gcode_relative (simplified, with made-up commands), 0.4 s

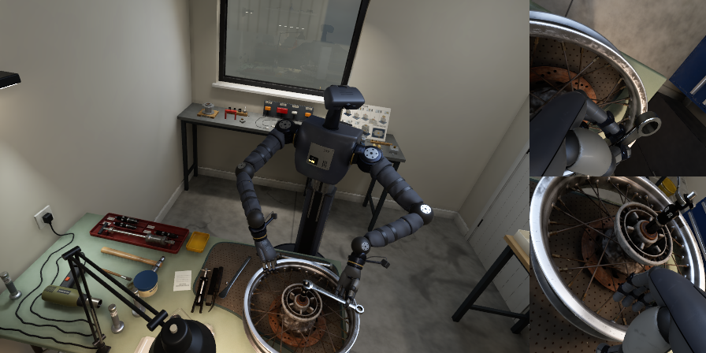R 606 -2 159, -5 -17 -98, 26 95 -18, 56, tips 15 11 124, 21 82 125, 4 83 125, -12 83 122, -27 85 109. L 654 363 229, 99 4 -9, 10 -7 99, 0, tips 16 -38 124, 21 -52 126, 9 -52 125, -13 -52 121, -27 -50 109. Base. Camera 1409 334 1157, -76 -37 -54, -49 86 11

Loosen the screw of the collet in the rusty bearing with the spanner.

T1 G91 G1 X0.0 Y0.3 Z-48.4 A-0.1 B-0.1 C0.1 S57.3
T2 M100 (middle) -0.7 0.9 0.1
